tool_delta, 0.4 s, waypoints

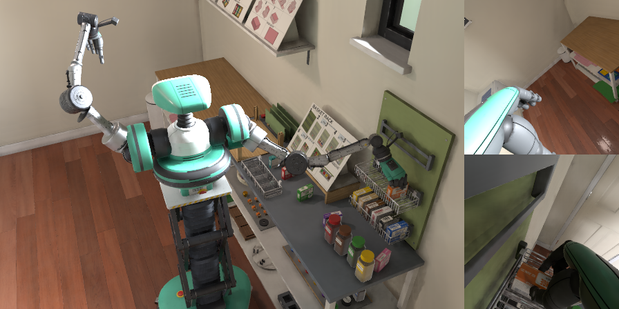R 646 1197 1357, 27 96 12, 40 0 -92, 12, tips 16 28 125, 16 65 126, 7 45 63, -10 43 56, -22 42 51. L -600 750 1750, 0 100 0, 32 0 -95, 96, tips 15 12 123, 21 -106 124, 4 -106 125, -13 -107 122, -28 -104 102. Base. Camera 1543, -2 60 80, 100 4 0

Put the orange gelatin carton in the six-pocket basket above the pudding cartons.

R496500512500500500488t502517495i503482495m500500500r500500500l501499500 L500500500 B500500500
